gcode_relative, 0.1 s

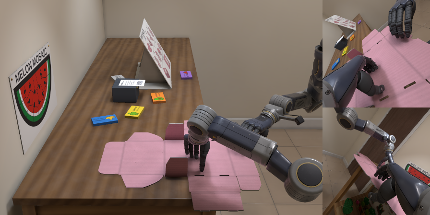R 387 -37 788, 42 42 -81, 57 57 59, 52, tips 15 13 124, 21 80 125, 4 80 125, -12 81 122, -27 83 109. L 565 48 797, 0 0 -100, 0 100 0, 53, tips 16 -12 124, 21 -80 125, 4 -80 125, -12 -81 122, -28 -83 110. Base. Camera 680 1062 1464, 1 -91 -42, -100 -1 -1

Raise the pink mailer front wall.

T1 G91 G1 X7.2 Y-0.1 Z-0.1 A0.0 B0.0 C0.0 S51.7
T2 G91 G1 X0.0 Y0.0 Z0.0 A0.0 B0.0 C0.0 S51.3
T2 M100 (thumb) -0.5 -1.5 -0.6
